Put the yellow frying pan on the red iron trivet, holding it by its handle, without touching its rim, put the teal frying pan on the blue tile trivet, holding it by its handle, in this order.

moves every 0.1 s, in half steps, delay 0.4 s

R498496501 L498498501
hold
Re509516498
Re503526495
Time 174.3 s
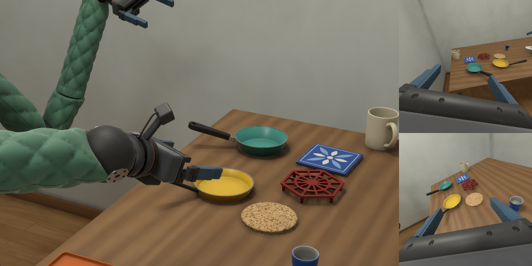C523 R496627517561538569572510431110e364577404 L472607707581523446441532426110e379708717

Re503530495
Re503528495
hold
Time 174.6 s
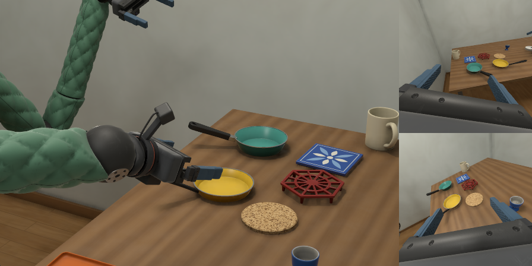C523 R496627517561538569572510431110e364577404 L472607707581523446441532426110e379708717

Re507524497
Re507530497
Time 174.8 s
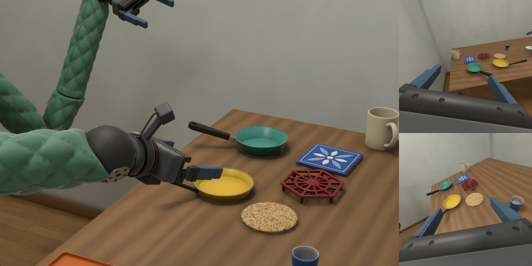C523 R496627517561538570572510431110e364579404 L472607707581523446441532426110e379708717

R498496500e505532497
Re503526497
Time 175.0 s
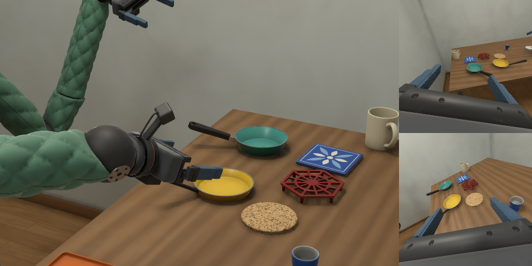C523 R496627517561538570572510431110e363582404 L472607707581523446441532426110e379708717

Re508526500
R497496503e505524497
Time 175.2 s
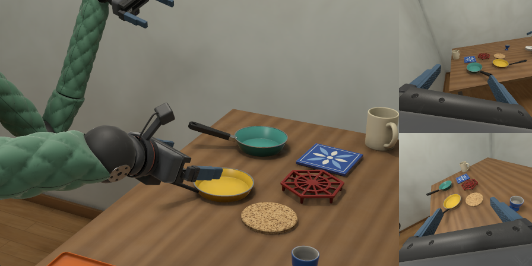C523 R496627517561538570572510431110e363583403 L471607707581523446441532426110e379708717

Re505524497
Re505526497
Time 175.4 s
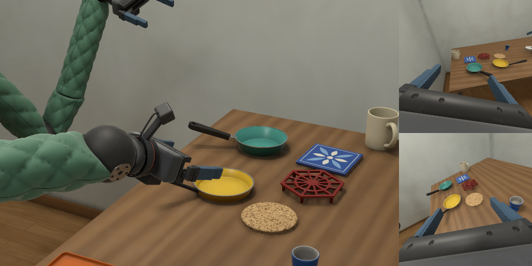C523 R496627516561538570572510431110e363586403 L472607707581523446441532426110e379707717

Re505524497
Re510524500
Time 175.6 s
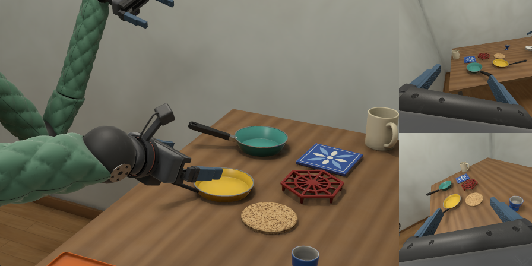C523 R496627516561538570572510431110e362588403 L471607707581523446441532426110e379708717

Re508522500
Re508522500
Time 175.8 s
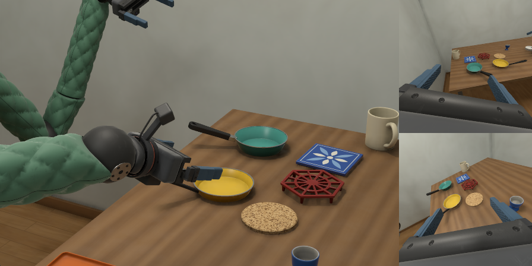C523 R496627517561538570572510431110e362591403 L472607707581523446441532426110e379708717

Re506524499 Le504502501
Re506524499 Le500500498
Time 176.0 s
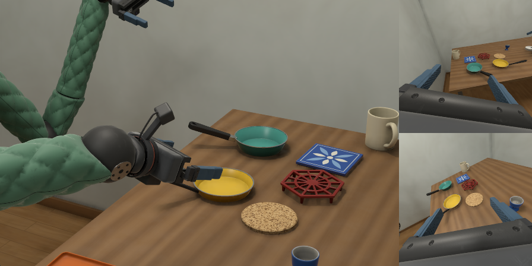C523 R496627517561538570572510431110e362593403 L471607707581523446441532426110e379707717

hold
Re506514501
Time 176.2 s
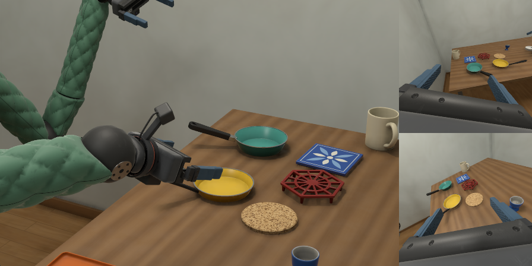C523 R496627517561538570572510431110e362595403 L471607707581523446441532426110e379708717

hold
hold
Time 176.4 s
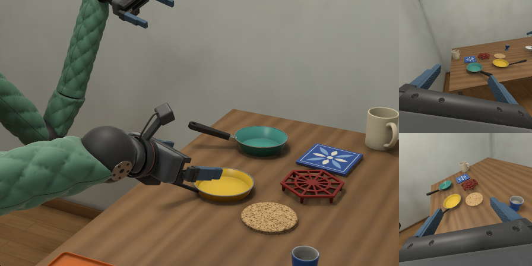C523 R496627517561538570572510431110e362598402 L472607707581523446441532426110e379708717

hold
hold
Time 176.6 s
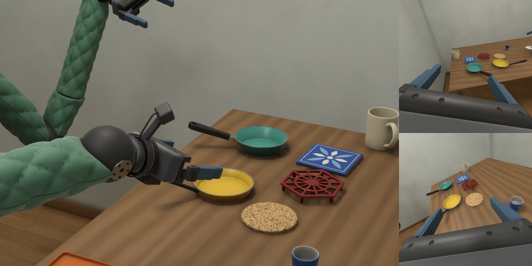C523 R496627516561538570572510431110e362599402 L471607707581523446441532426110e379708717

R497498512498500501500
R496502526495502503487
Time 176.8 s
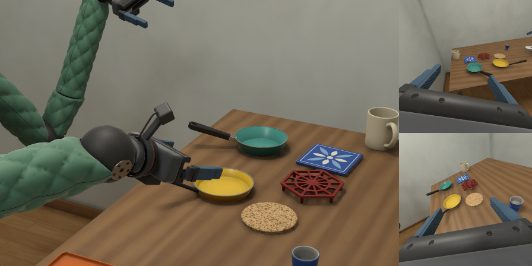C523 R496627517561538570572510431110e361601402 L471607707581523446441532426110e379708717

R494512550492504508500
R494520570487506513472
R492524586483508519500
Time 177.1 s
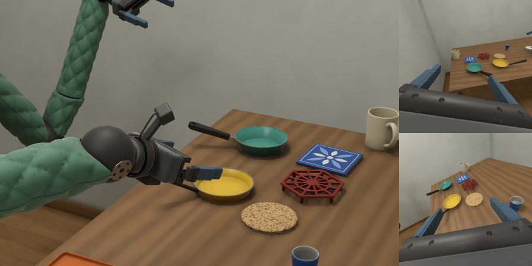C523 R496627517561538570572510431110e361601402 L472607707581523446441532426110e379708717

R493528593478512522486
R491530588476514523500
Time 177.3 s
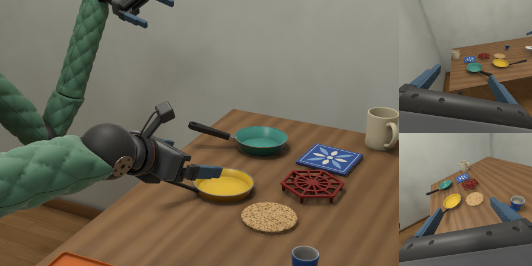C523 R496627518561539569572510431110e364600403 L471607707581523446441532426110e379708717

R490530588476514525489
R489532582476514525500
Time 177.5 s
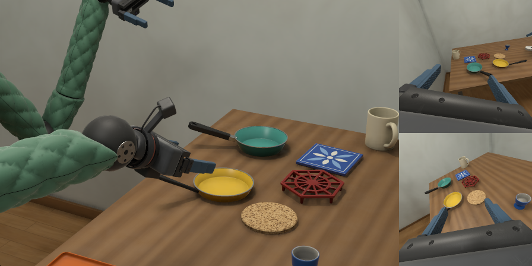C523 R495630525560545566570510429082e370599403 L471607707581523446441532426110e379708717

R487534581476512525500
R487536583476512525500e652494571 Le502500500
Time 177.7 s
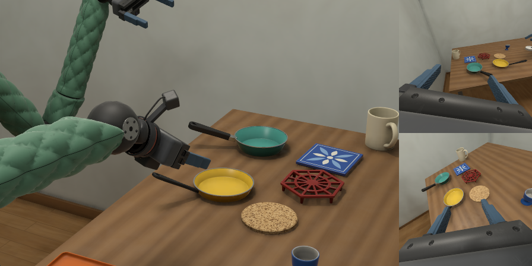C523 R495633535559554560566510426068e382598405 L472607707581524446441532426110e379708717

R489540582476512525500
R491544580476512523500
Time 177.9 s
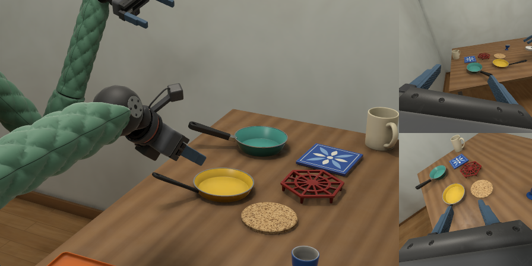C523 R494637543556564552562509422057e395599409 L472607707581524446441532426110e379708717

R490550578478512524500
R492554568481510520500
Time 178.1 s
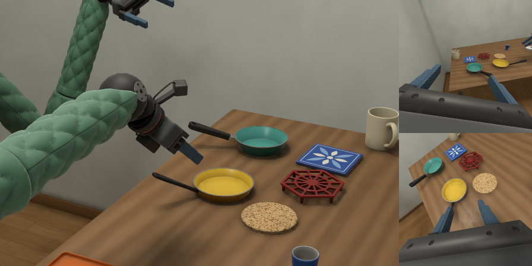C523 R493641552553573544557508418057e410599414 L472607707581524446441532426110e379708717

R494550552486508515500e584506571
R497540530491504510500
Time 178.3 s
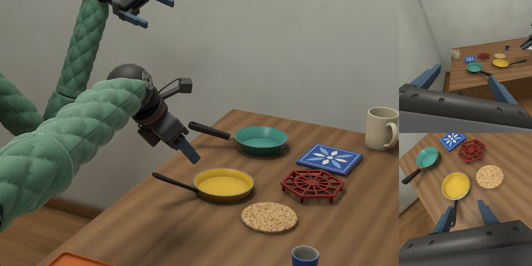C523 R492644558549579537554506416057e425598422 L472607707581524446441532426110e379708717

R497524512495502505500 L496496499
R497512503
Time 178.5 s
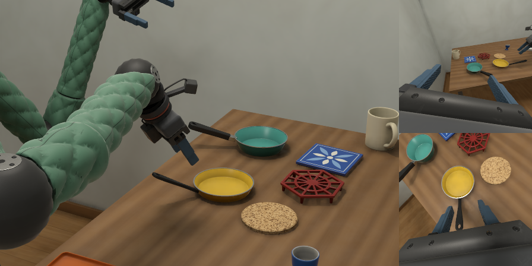C523 R492650568542587526549503413057e438598432 L472607708581524446441532426110e379708717

hold
hold
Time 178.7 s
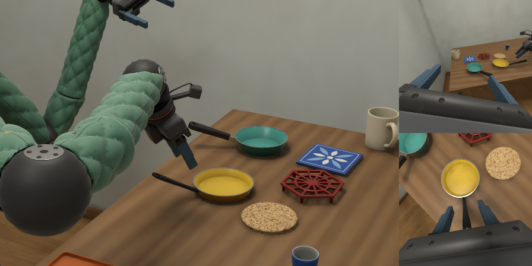C523 R491655573538590521547501412057e447599439 L472607708581524446441532426110e379708717

R500496502 L498498501
hold
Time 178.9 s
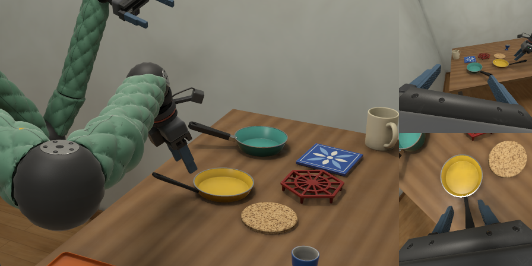C523 R491660575535592518546500411057e450599442 L472607708581523446441532426110e379708717

R498494501
hold
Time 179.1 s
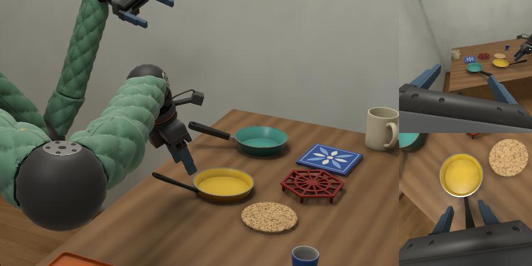C523 R491660576535592518545500411057e450600442 L471607707581523446441532426110e379708717

R498494501
hold
